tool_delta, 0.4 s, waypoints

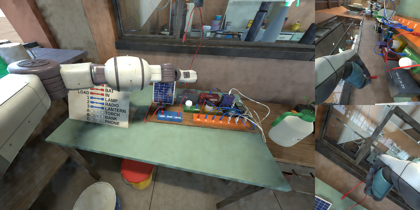R 175 4 661, 5 96 29, 12 -29 95, 0, tips 24 48 134, 28 64 136, 9 56 80. L 187 366 654, 15 61 78, -97 23 0, 0, tips 21 -46 153, 25 -68 155, 9 -56 79. Base. Camera 586, 0 66 75, 100 0 0

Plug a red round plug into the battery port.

R479516552499500500500t501505497i501496497m500500500 L513482547496507502501t501490497i502509497m500500500 B500500500
